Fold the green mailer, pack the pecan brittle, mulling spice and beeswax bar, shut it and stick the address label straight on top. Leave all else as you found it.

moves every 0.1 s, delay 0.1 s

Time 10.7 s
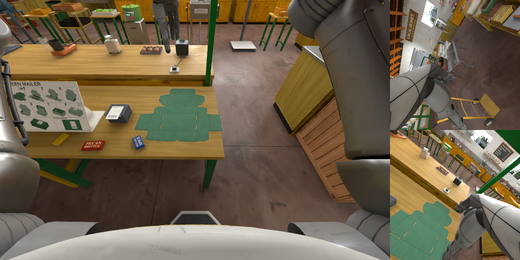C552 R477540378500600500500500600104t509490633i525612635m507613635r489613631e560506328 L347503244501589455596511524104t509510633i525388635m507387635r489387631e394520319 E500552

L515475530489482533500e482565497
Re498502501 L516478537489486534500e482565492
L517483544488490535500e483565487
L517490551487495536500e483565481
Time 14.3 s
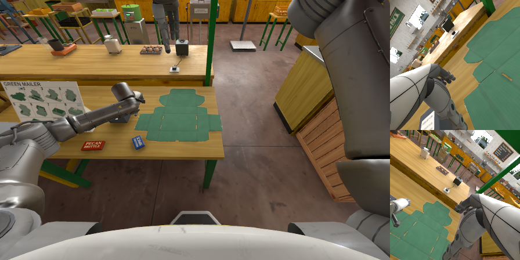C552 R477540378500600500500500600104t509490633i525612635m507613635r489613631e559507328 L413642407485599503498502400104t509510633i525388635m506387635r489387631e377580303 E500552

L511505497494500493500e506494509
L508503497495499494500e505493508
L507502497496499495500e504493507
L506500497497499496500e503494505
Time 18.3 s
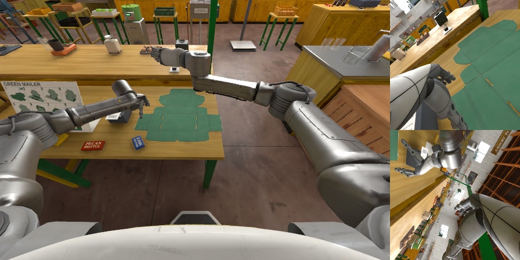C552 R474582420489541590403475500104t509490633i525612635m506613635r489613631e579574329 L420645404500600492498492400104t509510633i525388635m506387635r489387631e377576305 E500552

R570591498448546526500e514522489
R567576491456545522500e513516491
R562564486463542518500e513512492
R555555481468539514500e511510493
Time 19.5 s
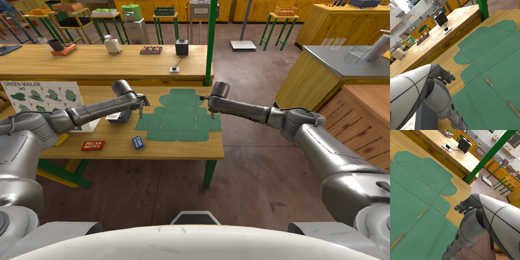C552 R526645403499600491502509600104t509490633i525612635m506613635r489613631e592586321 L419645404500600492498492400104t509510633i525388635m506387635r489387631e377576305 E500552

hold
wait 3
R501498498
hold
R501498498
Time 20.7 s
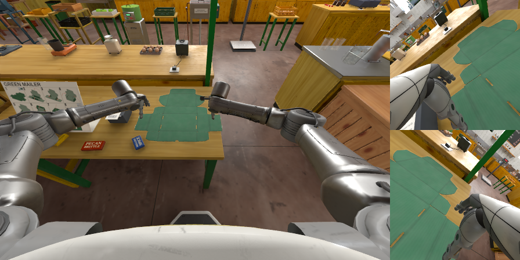C552 R526648403500600491501509600104t509490633i525612635m506613635r489613631e591589320 L419648405500600491498491400104t509510633i525388635m506387635r489387631e379579306 E500552

R502531500500500500500 L502531500
R502519499 L502519499
R501506498
hold
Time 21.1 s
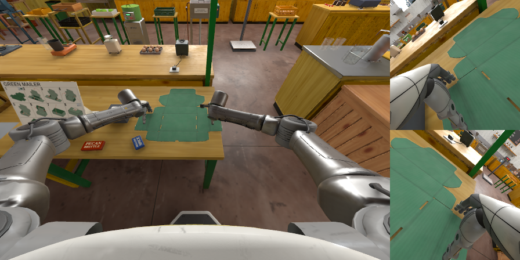C552 R527659403500600491501509600104t509490633i525612635m506613635r489613631e589593318 L420659405500600490498490400104t509510633i525388635m506387635r489387631e382584305 E500552

hold
R501499499
R501502499 L501501499
R501504499 L501503499
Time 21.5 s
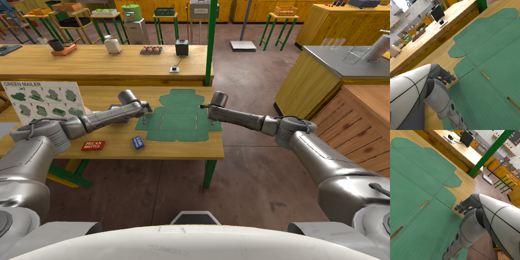C552 R527659403500600491501509600104t509490633i525612635m506613635r489613631e589593318 L420659405500600491498491400104t509510633i525388635m506387635r489387631e382584306 E500552

R500504499 L500505499
R500504499 L500505499501500501500
R500506499 L500505498
R500500500500500500500 L501499500500500500500
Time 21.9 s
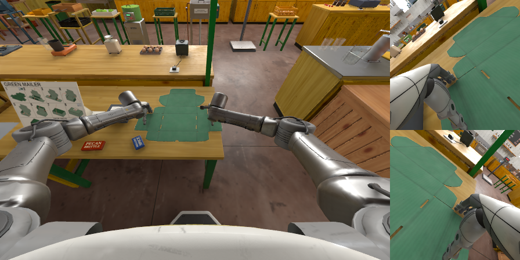C552 R527660404500600492501508600104t509490633i525612635m506613635r489613631e588594318 L420660405499600492498492400104t509510633i525388635m507388635r489387631e382586306 E500552

R501499499 L500499500
hold
hold
R501499499499500500500
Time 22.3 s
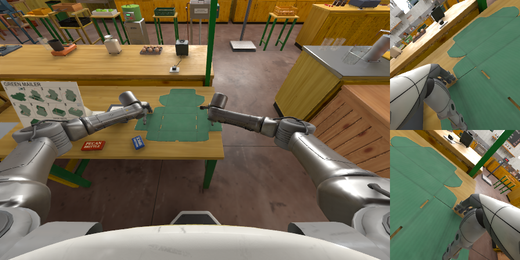C552 R527660403500600492501508600104t509490633i525612635m507612635r489613631e589594318 L420660405500600492498492400104t509510633i525388635m507388635r489387631e382585305 E500552

hold
R500500499
R499500497 L502500497499499500500
R498501495499500500500 L504501495
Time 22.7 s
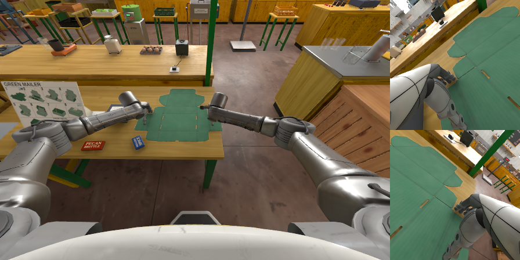C552 R527660403500600492501508600104t509490633i525612635m506613635r489613631e588594318 L420660405500600492498492400104t509510633i525388635m507387635r489387631e382585305 E500552

R499502495 L507501494m499501501
R503502495 L510502494498500500500
R511502494m501497501 L517502494
R521502494 L524502494m501503501
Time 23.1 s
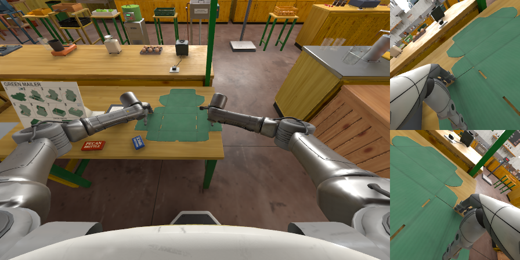C552 R527660402500600492501508600104t509490633i525612635m507616635r489613631e590594317 L423660404500600491499491400104t509510633i525388635m505385635r489387631e383586306 E500552

R530502491m500496501 L532502490m502504501
R535502486m499496501 L536502485m503504501
R536502480498501500500 L536502479m503504501
R533502474m498497501e532497483 L533502473m502504501
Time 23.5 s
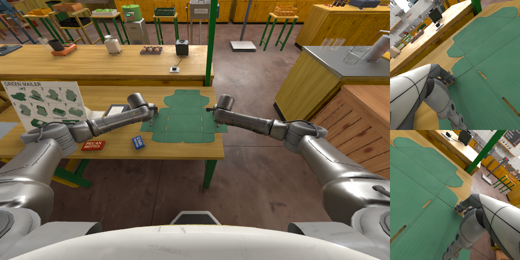C552 R538660398500600492501508600104t509490633i525612635m508614635r489613631e602595312 L434660400500600492500492400104t509510633i525387635m506386635r489387631e385590306 E500552

R528502469m498496501e532497481 L529502468
R523500467m499500500e529498480 L524502465e497506493
R519500464m500502500e526499479 L519502463e495505491
R515499462 L516502461m501504500e493506489
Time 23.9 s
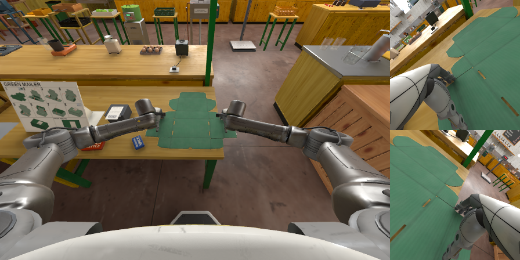C552 R549661386500600491502509600104t509490633i525614634m506611636r489613631e614594303 L445660387499600492499492400104t509510633i525387635m507387636r489387631e383593302 E500552

R511500461i500498501 L512502459e492507487
R508500460 L509502459i501501500e491506487
R506499460 L507501459e490505486
R505499460 L506501459m499501501e490506485
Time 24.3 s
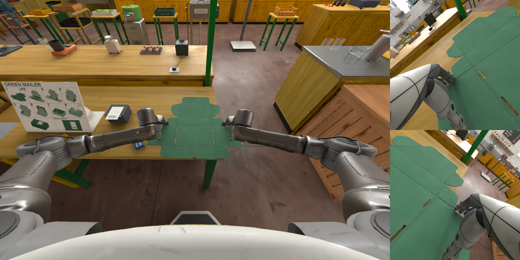C552 R553661370500600491502509600104t509490633i525611635m506613636r489613631e623594293 L449660372500600492499492400104t509510633i525387635m508389635r489387631e378595296 E500552

R503499464 L504501462e491505486
R501500469 L502501468e493503488
R500500475i500502499 L501501473m500501500e494502490
R500500478 L501501476e495502491
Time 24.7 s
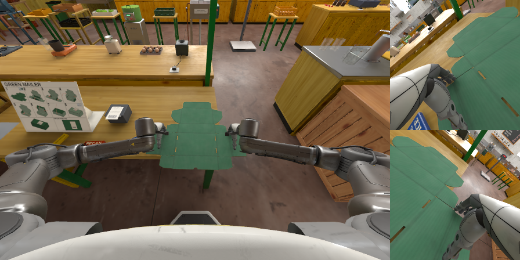C552 R554661357500600491502509600104t509490633i525610636m506613636r489613631e628595287 L450660358500600492499492400104t509510633i525388635m507388636r489387631e374597290 E500552

R500500483i500503499 L501501482i500501500e496502494
L500501491499500500500
Ri501505498 L500501497i499501501
Li499503501
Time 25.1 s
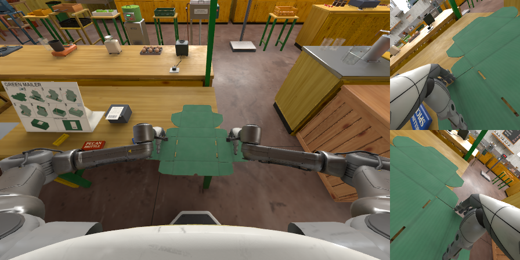C552 R554661351500600491502509600104t509490633i524611635m506613636r489613631e629595285 L451660353500600491499491400104t509510633i525388634m507387635r489387631e373598288 E500552

Li499501500m499502501
R500499499
R501498499i501505498 L499501499t501496500i500505501m500503500r500502500
R504494501 L495500503t501493501i500508501m500506500r500506500
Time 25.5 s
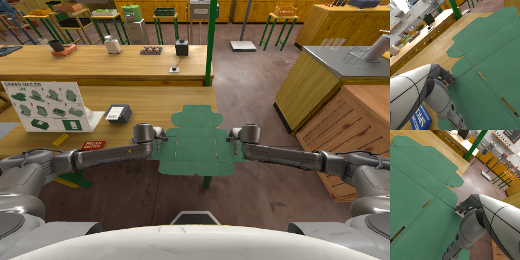C552 R554661351500600490502510600104t509490633i525610635m506613636r489613631e630595285 L451660353500600491499491400104t509510633i524389635m507388635r489387631e373597288 E500552

R504489502501501501500 L492497507499501500500t501491501i500511501m500509500r500509500
R492484497502500501500i500503499 L493486508t502490500i499512500m500510500r500510500
R476482490504498500500i500502499 L499476512498501500500t502489500i500511500m500510500r500510500
R462486485505497500500 L507477524497502500500t502490500i500510500m500510500r500510500
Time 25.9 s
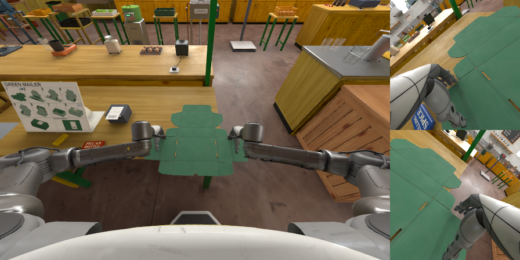C552 R553656351499600492502508600104t509490633i525611635m506613636r489613631e629595285 L449657356500600491498491400081t511498634i525402635m506399635r489398631e372593290 E500552

R455493481506496500500e476522511 L512484539495503500500t501491500i500510500m500510500r500510500e520485535
R452497481506496500500e472524512 L515488547495503500500t502490500i500510500m500511500r500510500e526485539
R452497482507496501500e469525512 L515488548495503501500t502490500i500505500m500511500r500510500
R451497481507495501500e466526511 L515488547495503501500t500497500i500505500m500505500r500505500
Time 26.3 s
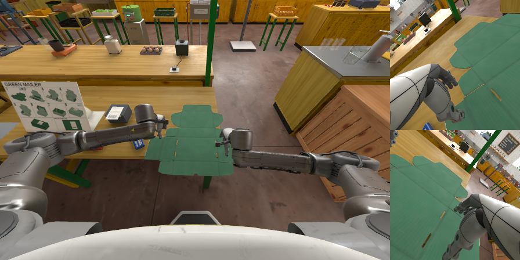C552 R534653344500600501497499600104t509490633i525608636m506613636r489613631e618605290 L453651372499599483494483402056t513485634i525415635m506413635r489411631e382587304 E500552

R452497479507495500500e464525510 L515488547495503500500t500498500m500504500r500505500
R452496480506496500500e461523510 L514490547496503500500t500498500
R452497481506496501500e460521509 L513493547497502500500t501487498i500507499m500505499r500502500
R452498481506496501500e459519508 L510498548498501500500t500499500i500501500m500501500
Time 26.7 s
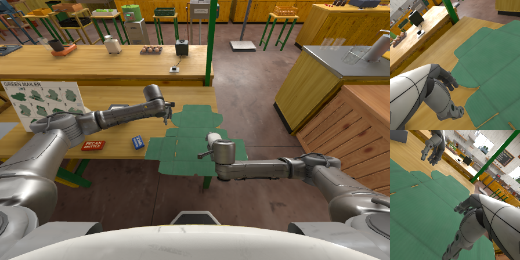C552 R514652337499599511491489599104t509490633i525608636m506613636r489613631e603615293 L459647391497597475490475404046t513481634i525418635m506418635r489418631e396582318 E500552

R456500481506496501500e461517506 L508503548498500500500t500502500m500499500
R469510486504497500500e474513501 L506507549499500501500t499505501
R483518492502498500500e487509496 L505507544500500501500
R494515497e497504496 L504504526i500499500
